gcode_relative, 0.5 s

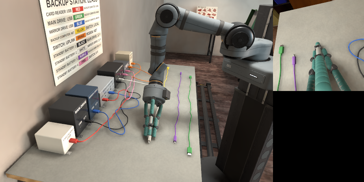R 587 37 29, 41 62 -67, 91 -20 37, 24. Base. Camera 900 618 552, -35 -82 -45, -92 39 1

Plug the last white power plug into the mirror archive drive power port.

G91 G1 X-0.1 Y0.1 Z-8.4
